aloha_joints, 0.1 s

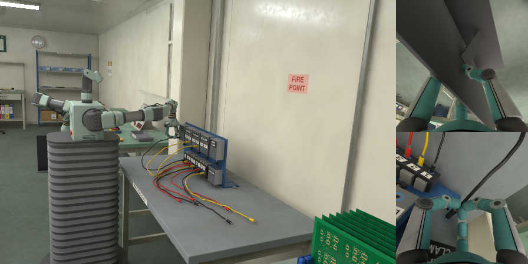R joints 96 -3 -88 53 124 -110 -4, 609 54 182, 12 1 -99, -10 99 0, 3, tips 0 -11 133, 6 6 131, -7 4 133. L joints 78 147 -107 112 -123 67 -136, -65 677 51, -2 25 -97, 3 -97 -25, 0, tips 0 7 147, 5 -6 146, -4 -6 145. Torso joints 377. Base. Camera -198 -2078 650, 42 89 -18, 91 -41 6
[1.368, 2.565, -1.871, 1.957, -2.142, 1.172, -2.365, 0.00, 0.000, 0.007, 0.147, 0.005, -0.006, 0.146, -0.004, -0.006, 0.145, 1.675, -0.053, -1.532, 0.927, 2.158, -1.920, -0.074, 0.02, 0.000, -0.011, 0.133, 0.006, 0.006, 0.131, -0.007, 0.004, 0.133, 0.377, 0.000, 0.000, 0.000]

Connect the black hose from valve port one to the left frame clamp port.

[1.361, 2.568, -1.862, 1.966, -2.144, 1.176, -2.361, 0.40, 0.000, -0.031, 0.114, -0.035, 0.020, 0.097, 0.034, 0.020, 0.099, 1.673, -0.058, -1.529, 0.902, 2.153, -1.921, -0.091, 0.00, 0.000, -0.002, 0.127, 0.000, 0.000, 0.125, 0.005, -0.003, 0.124, 0.378, 0.000, 0.000, 0.000]
